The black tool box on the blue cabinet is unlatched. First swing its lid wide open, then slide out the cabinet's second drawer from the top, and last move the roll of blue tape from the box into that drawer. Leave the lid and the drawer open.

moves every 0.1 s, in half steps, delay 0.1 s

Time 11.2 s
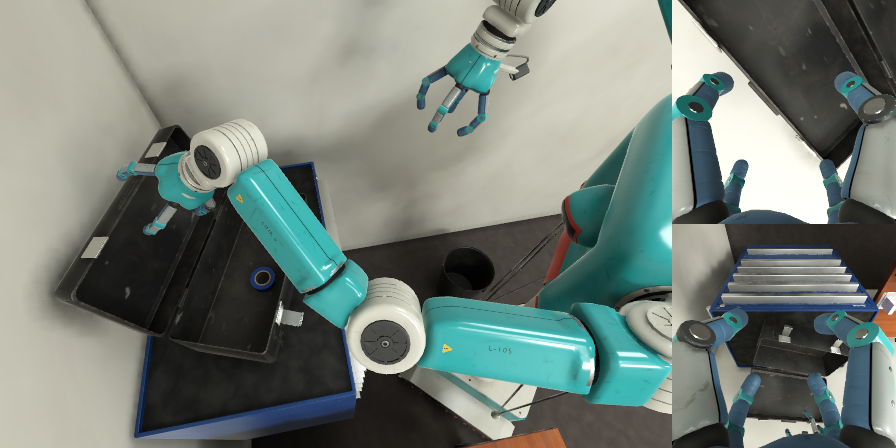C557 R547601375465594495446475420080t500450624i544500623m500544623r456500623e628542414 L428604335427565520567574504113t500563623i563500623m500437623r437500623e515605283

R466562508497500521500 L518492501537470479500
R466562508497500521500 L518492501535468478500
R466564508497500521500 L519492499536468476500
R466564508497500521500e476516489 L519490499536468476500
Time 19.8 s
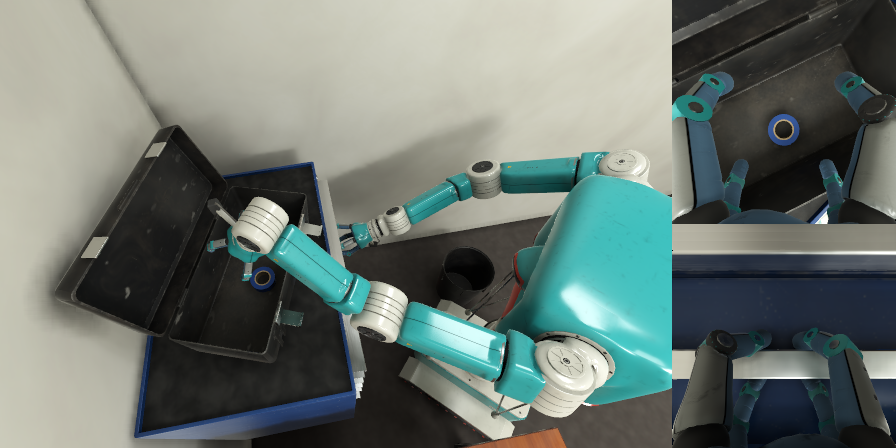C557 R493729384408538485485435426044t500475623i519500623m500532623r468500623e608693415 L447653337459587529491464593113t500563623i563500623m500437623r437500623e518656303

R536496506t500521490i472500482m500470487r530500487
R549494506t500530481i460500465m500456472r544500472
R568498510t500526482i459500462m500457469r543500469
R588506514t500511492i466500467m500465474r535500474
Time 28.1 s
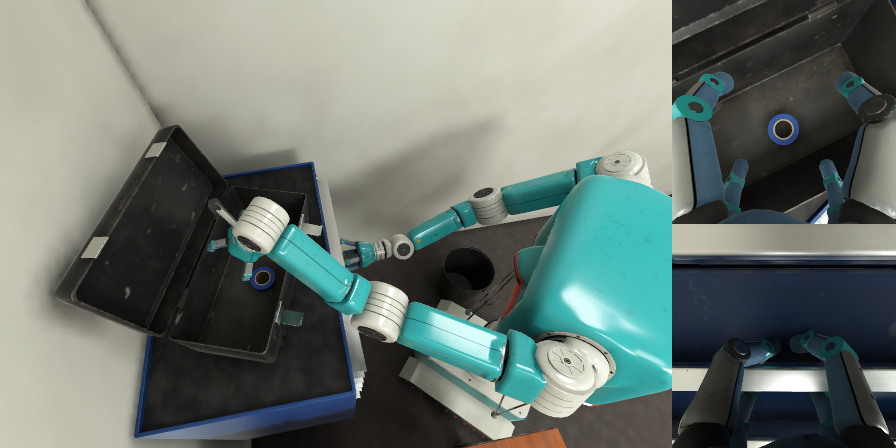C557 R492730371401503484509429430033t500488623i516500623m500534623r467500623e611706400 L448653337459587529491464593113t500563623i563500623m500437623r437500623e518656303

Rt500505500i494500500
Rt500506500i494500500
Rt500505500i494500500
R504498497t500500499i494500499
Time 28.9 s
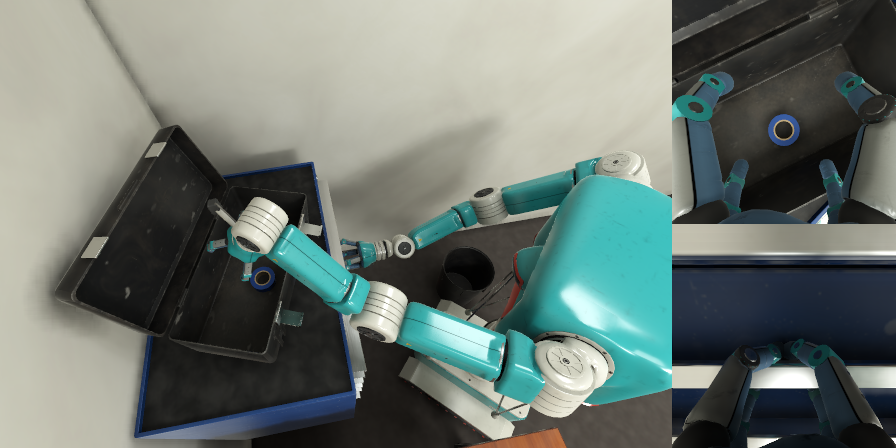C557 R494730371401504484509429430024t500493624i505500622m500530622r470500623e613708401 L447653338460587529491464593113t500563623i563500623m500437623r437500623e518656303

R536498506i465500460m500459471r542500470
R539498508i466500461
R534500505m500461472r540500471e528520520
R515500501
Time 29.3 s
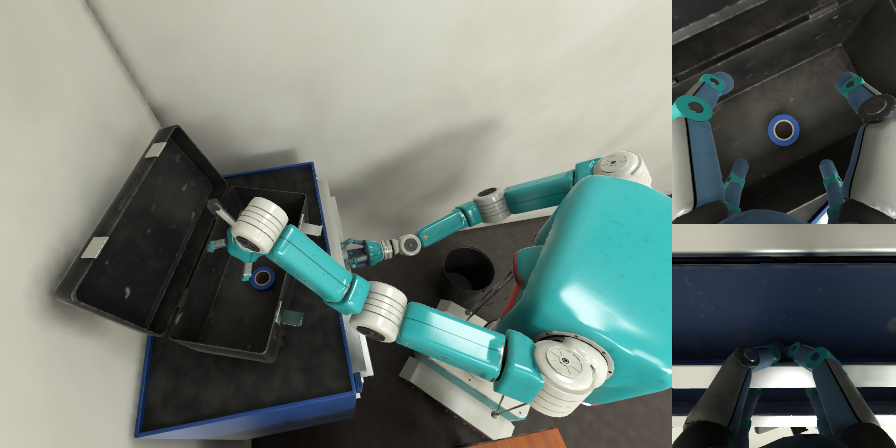C557 R500730372401501484510429430019t500493624i502500620m500525621r474500621e619713405 L447653338459587529491464593113t500563623i563500623m500437623r437500623e518656303

Rm500463474r538500473
hold
hold
R521500503
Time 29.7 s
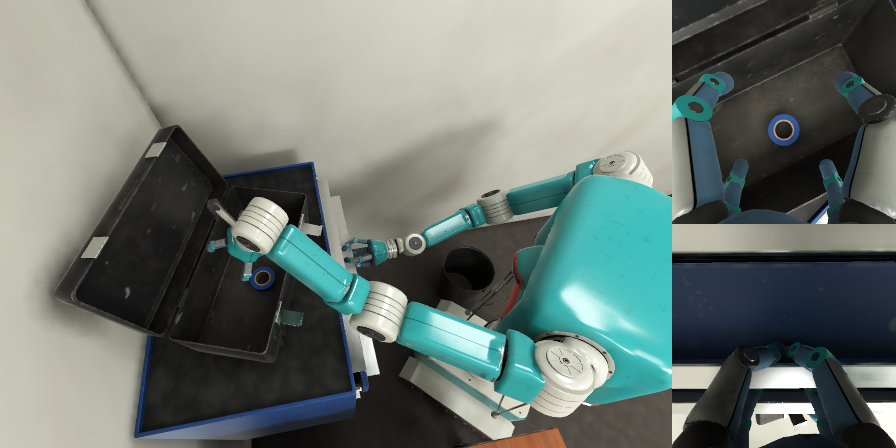C557 R502730372401501484511429431018t500493624i502500620m500525621r475500621e622716405 L447653338459587529491464593113t500563623i563500623m500437623r437500623e518656303

R548500508
R574500511
R591500513
R598500513
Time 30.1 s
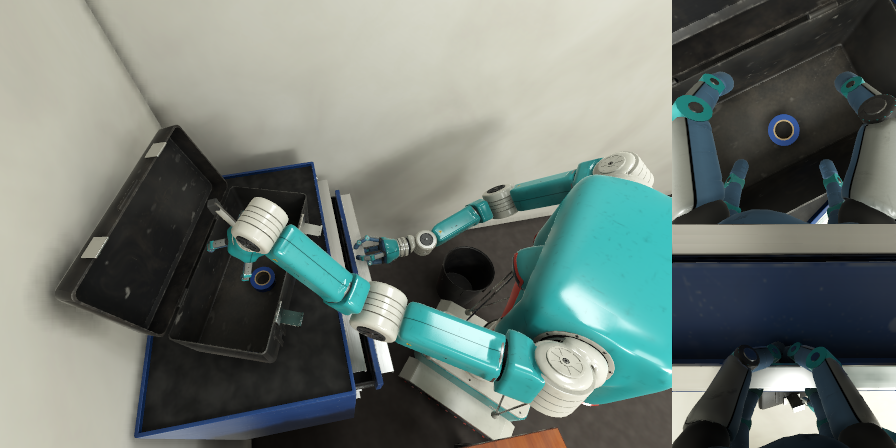C557 R514730374401500484511429431018t500493624i502500620m500525621r475500621e629719413 L447653337460587529491464593113t500563623i563500623m500437623r437500623e518656303

R598498513e561492572
R598498513e561490568
R598498513e564490558
R598498513i466499461m501463475r538499474e567488553
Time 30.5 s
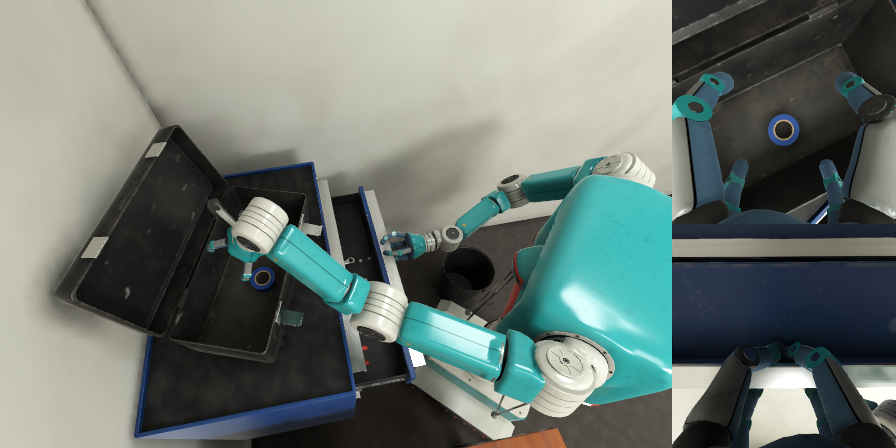C557 R532730378401500484511429431018t500493624i501500620m500525621r475500621e646721425 L447653338460587529491464593113t500563623i563500623m500437623r437500623e518656303

R598498513e570486548
R599496511e573484542
R599496511t501534469i466499461m501464475r538499474e575480539
R599496511t501534469i466499461m501464475r538499474e576478535
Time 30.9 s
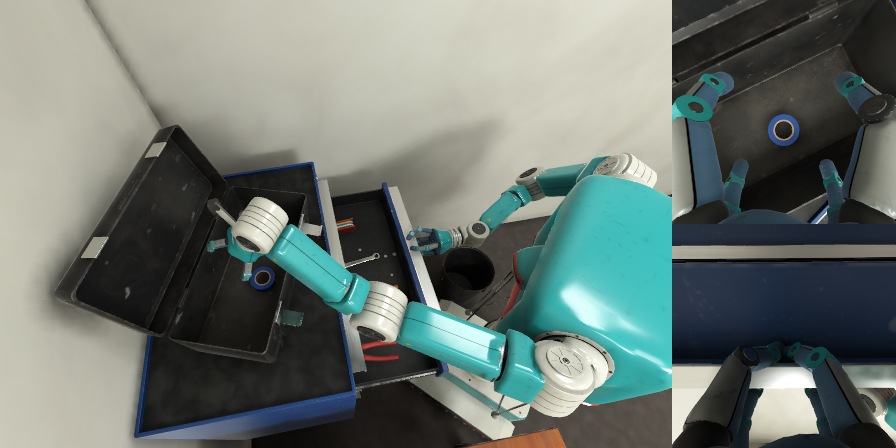C557 R553730381401501484511429431018t500493624i501500620m500525621r475500621e664722432 L447653338460587529491464593113t500563623i563500623m500437623r437500623e518656303

R594496511t501534469i467499461m501464475r537499474e575474530
R574496507t501534469i467499461m501464475r537498474e557474525
R551496503t501534469i467499461m502464475r537498474e532478520
R525496500502500492500t501534469i467499462m502464476r537498474e508484518
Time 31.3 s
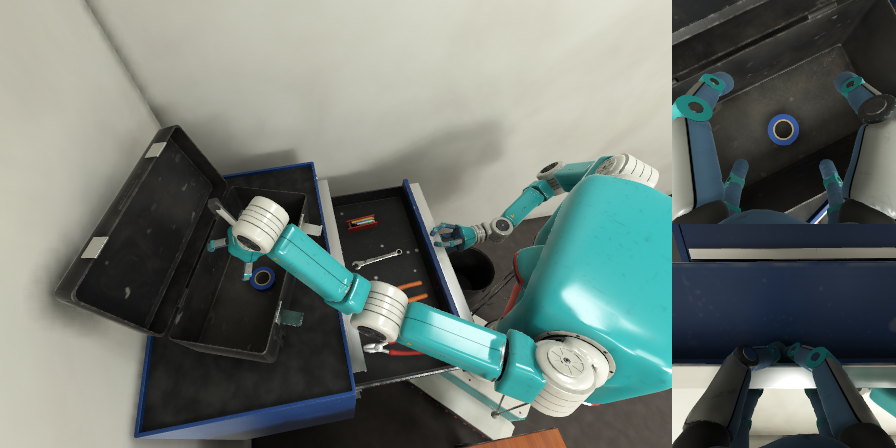C557 R573730384401500484511429430018t500493624i501500619m500524620r475500621e682719435 L448653338459587529491464593113t500563623i563500623m500437623r437500623e518656303

Rt501534469i467499462m502464476r537498474e494486515
Rt501534469i467499462m502464476r537498475
Rt501534469i467499462m502464476r537498475
Rt501528479i472499473m502471484r530498483 L504502497
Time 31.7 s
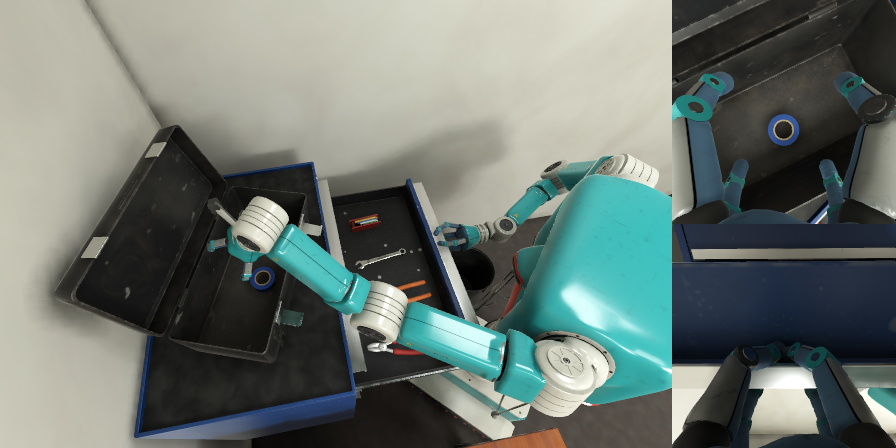C557 R575730385401500484511429431018t500493623i501500619m500524620r475500621e685719436 L447653338459587529491464593113t500563623i563500623m500437623r437500623e518656303

Rt500510494i489499493m501489496r511499496 L501520498
Rt500499500i501500500m500501500r499500500 L501542498
Rt500498500i502500500m500502500r498500500 L498560499
Rt500498499i502500499m500503500r498500500 L497568501
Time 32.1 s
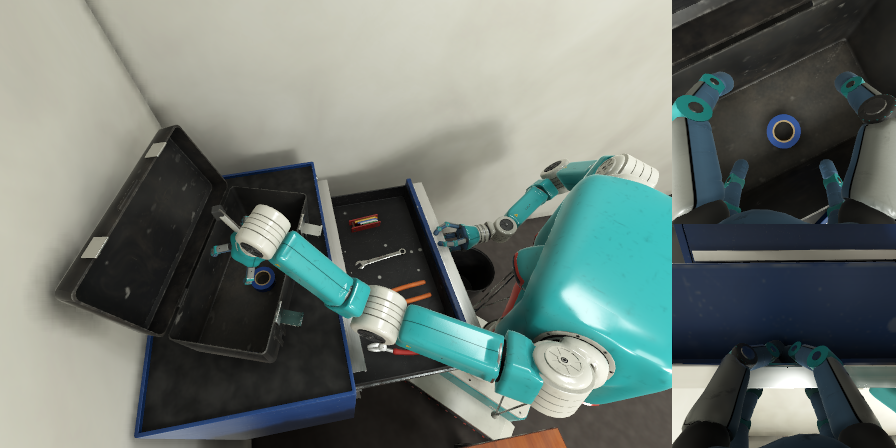C557 R575730385401502484510429430022t500490624i503500620m500526621r473500621e685718436 L447660338459587529491464593113t500563623i563500623m500437623r437500623e518661303

Rt500498499i503500499m500503500r497500500 L497568501
Rt500481498i522500501m500514501r486500501 L496562503499498502500
Rt500471497i536500501m500525501r477500501 L494558506
Rt500465497i542500501m500529502r472500501 L493554505500500500500
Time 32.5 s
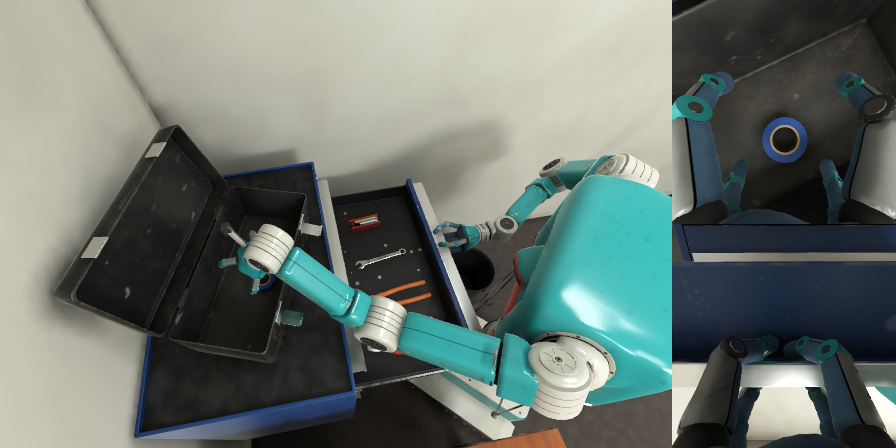C557 R575730384401504484509429430042t500479623i514500621m500534622r465500622e684717437 L446675338459586529491465593113t500563623i563500623m500437623r437500623e520673303

Rt500475499i532500501m500526501r474500500 L494546503
Rt500487501i517500501m500514500r485500500 L496536503
Ri506500501m500504500r496500500 L498524504
Rt500500501m500498500r503500500 L499516502
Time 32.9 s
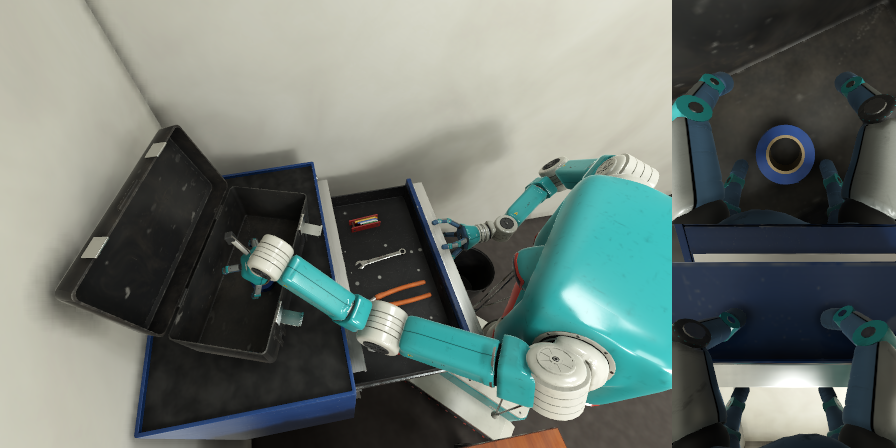C557 R575730384401504484508429430099t500449622i550500623m500562623r438500623e683717438 L445685340459587529491465593113t500563623i563500623m500437623r437500623e521680302

Rm500495500r505500500 L500506500
Rm500494500r506500500
Rm500493500r507500500
Rm500493500r507500500
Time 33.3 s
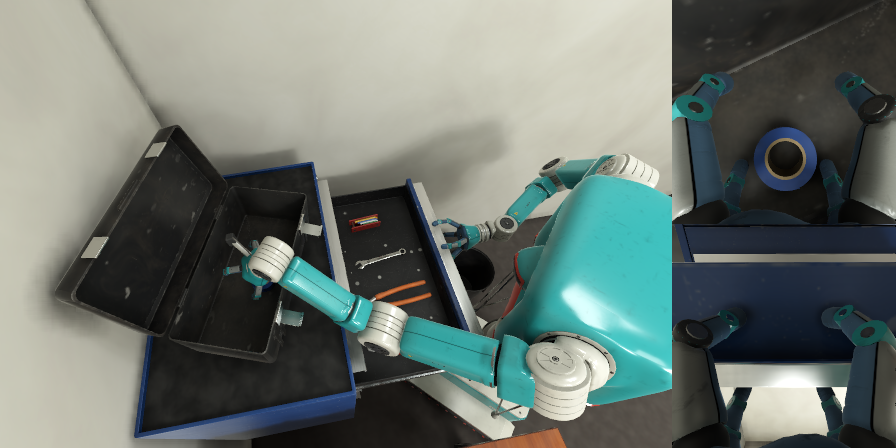C557 R575730384401504484508429430094t500449623i551500623m500557623r444500623e683717438 L444687340459586529491465593112t500563623i563500623m500437623r437500623e522681302

hold
Rr502500500
R503496499 L500500500t500492500i493500500m500506500r506500500
R512496500 L499500502t500487500i488500500m500511500r511500500
R524496502 Li488500500m500512500r511500500
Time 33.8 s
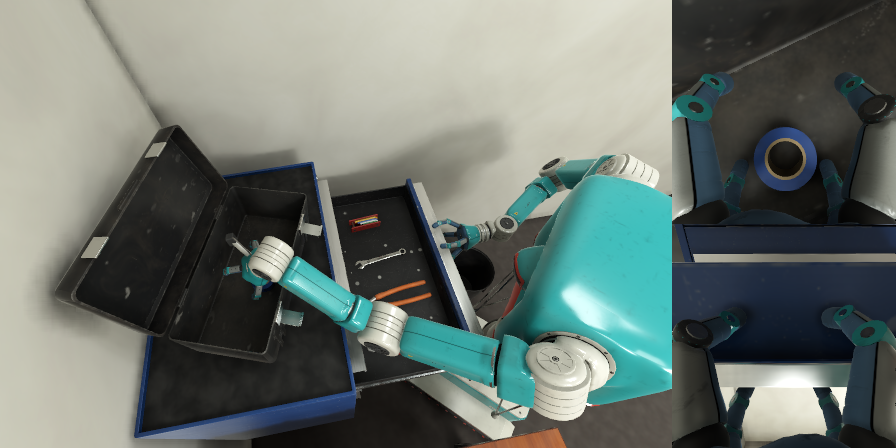C557 R575730384401504484508429430088t500449623i551500623m500551623r449500623e683717438 L444687340459587529491465593110t500561623i561500623m500438623r438500623e522681302

R537496504 L501498503t500493500i495500500m500511500r510500500
R544496511 Li495500500m500505500r504500500
R549496523e552476508 Lt500499500i499500500m500501500r501500500
R549496536e554466514 L501496498t500501501i488500500m500511500r511500500
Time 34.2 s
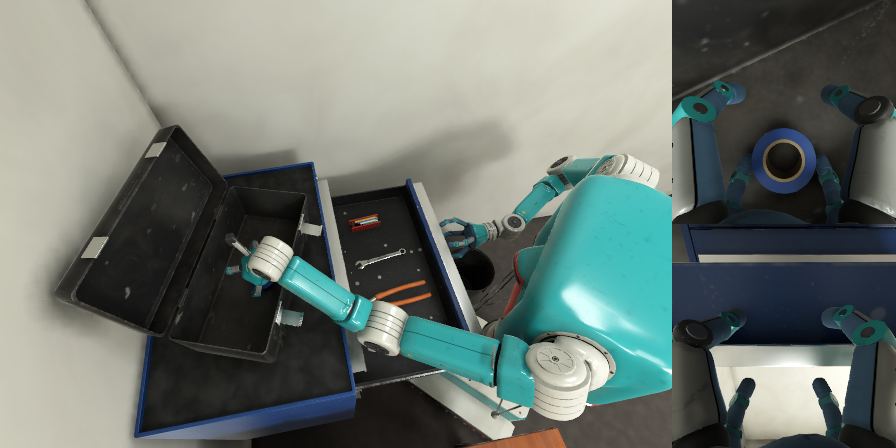C557 R582730386401504484508429430088t500449623i551500623m500551623r449500623e691715438 L444687340459587529491465593087t500550623i551500623m500449623r449500623e522681302

R542496548e551458515 Lt500487500i470500495m500531495r531500495
R535498556e546454516 Lt500472495i454500484m500547484r548500484
R534500558e540452518 Lt500472493i461500483m500549481r549500482
R532500554e533454518 Lt500511500i524500504m500499500r501500500
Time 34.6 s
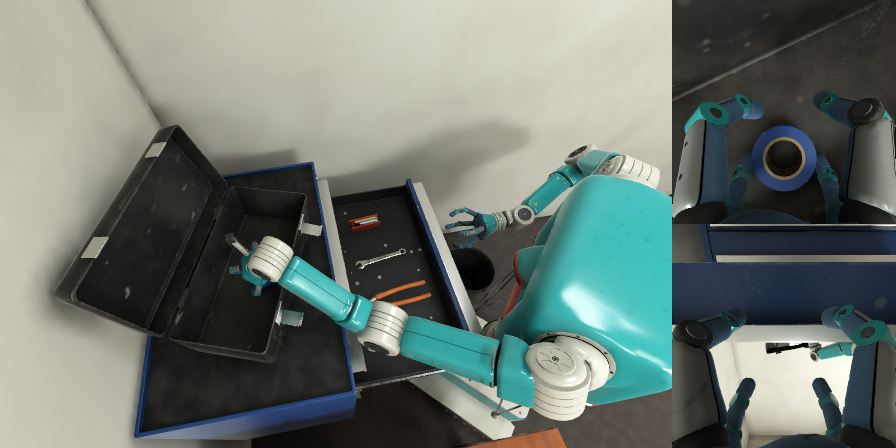C557 R591729396401504484509429430088t500449623i551500623m500551623r449500623e702706442 L444687340459586529491465593070t500537623i524500619m500453623r452500623e522681302

R525498541
R516496525 L503492499
R508498511 L504482497
L505468496
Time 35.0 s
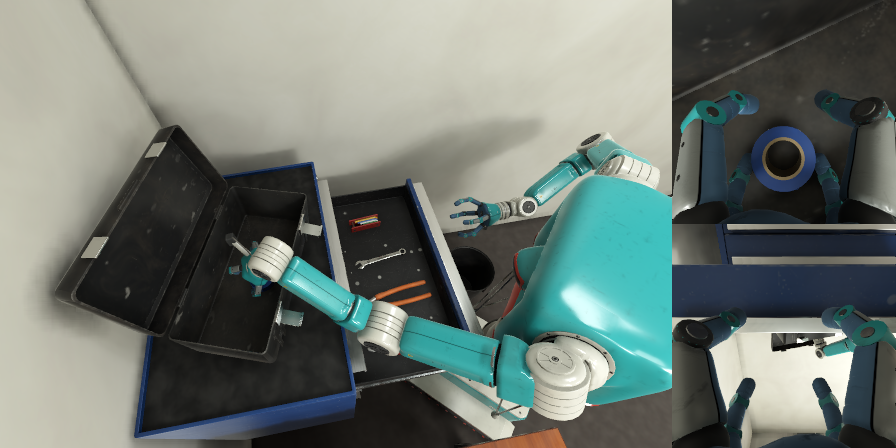C557 R597729405401504484509429430088t500449623i551500623m500551623r449500623e708698445 L444687340459587529491465593083t500546623i542500623m500450623r450500623e522681302

L508448493m500504500r504500500
L512426491
L516408488m500505499
L519400490r505500499
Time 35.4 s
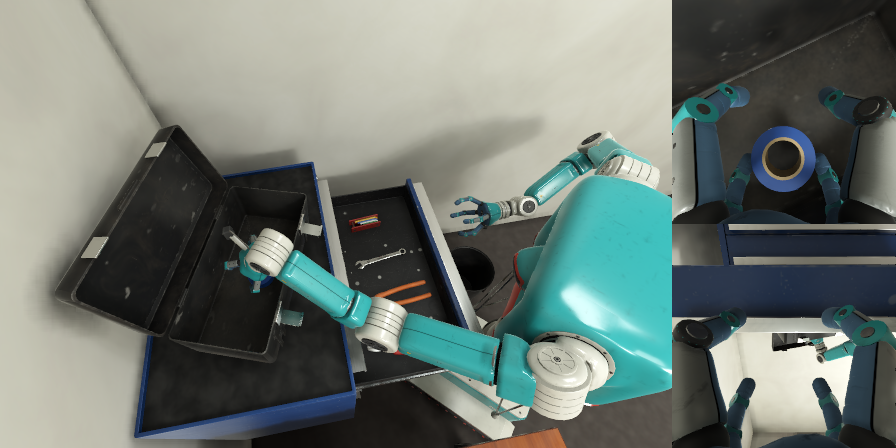C557 R597730406401504484509429430088t500449623i551500623m500551623r449500623e708697445 L446676339459586529491464593085t500548623i547500623m500450623r450500623e520675303

L523400495m500505499
L529412502498502499500m500506500r506500499
L535442515498504499500e502468508
L537464525502504501500r506500500e494492485
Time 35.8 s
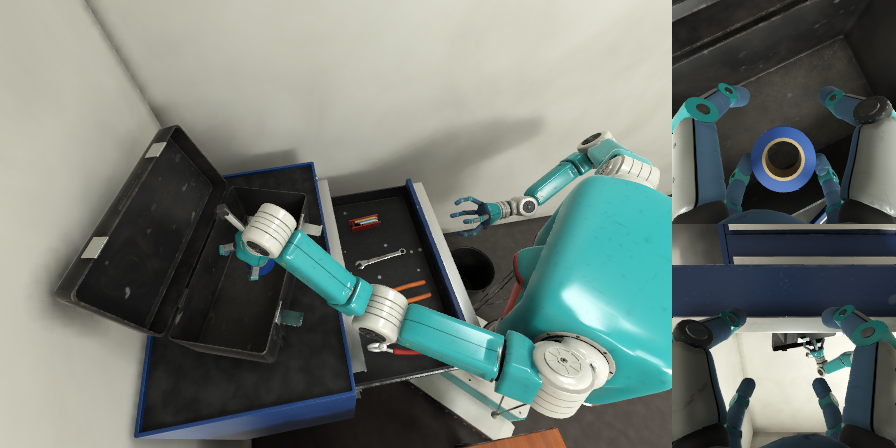C557 R597730406401504484509429430088t500449623i551500623m500551623r449500623e708697445 L450656338459587529491465593084t500548623i547500623m500450622r451500623e519661305

L537476527502504501500m500507500e482494458
L546484532500504500500r506500500e482492458
L566490550499508497500m500508500r507500500e490492472
L581496565499510497500e497496489
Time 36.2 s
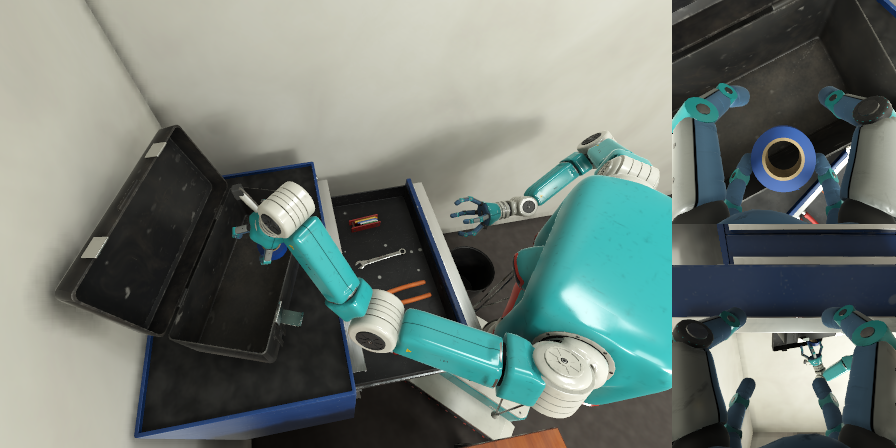C557 R597730406401504484509429430088t500449623i551500623m500551623r449500623e708697445 L459650345459586530494465593084t500548623i547500623m500450623r451500623e517659299

L584498567501510498500m500508501r507500501e501498503
L586502568501510498500m500508501r508500501e506500515
L584506567501510498500m500509500e510504524
L581516568500510500500m500509500e511508529
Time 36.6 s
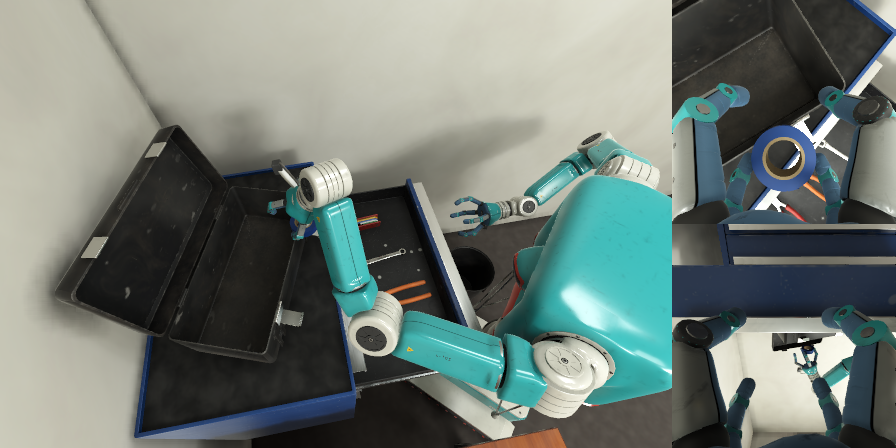C557 R597730406401504484509429430088t500449623i551500623m500551623r449500623e708697445 L476651360462587532500465594083t500548623i547500623m500451623r451500623e517658299

L576528565500508500500r509500500e513516530
L574540561501508498500e517530532
L570552555501508498500e519544528
L563564551500506500500m500509499r510500499
